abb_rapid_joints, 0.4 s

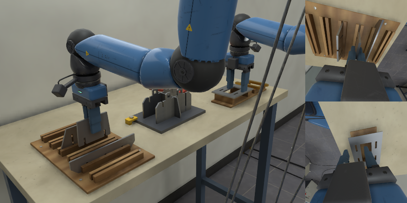R joints 16 -11 107 0 -96 -106, 359 -292 68, 0 0 -100, 100 0 0, 48. L joints 9 1 97 0 -98 -98, 440 270 83, 0 0 -100, -100 -1 0, 9. Torso joints 845. Base. Camera -211 631 438, 70 -62 -37, -68 -74 -4
T_ROB_R: MoveAbsJ [15.5,-10.7,106.6,0.1,-95.8,-105.6], vmax, fine, tool0;
T_ROB_R: g_MoveTo 48.1;
T_ROB_L: MoveAbsJ [8.6,1.2,97.2,0.0,-98.4,-98.3], vmax, fine, tool0;
T_ROB_L: g_MoveTo 9.1;
Set_torso [845.0];
Set_base [0.0,0.0,0.0];

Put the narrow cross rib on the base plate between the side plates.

T_ROB_L: MoveAbsJ [-5.2,2.5,103.5,-0.1,-106.0,-70.1], vmax, fine, tool0;
T_ROB_L: g_MoveTo 0.1;
Set_base [0.1,0.1,0.0];
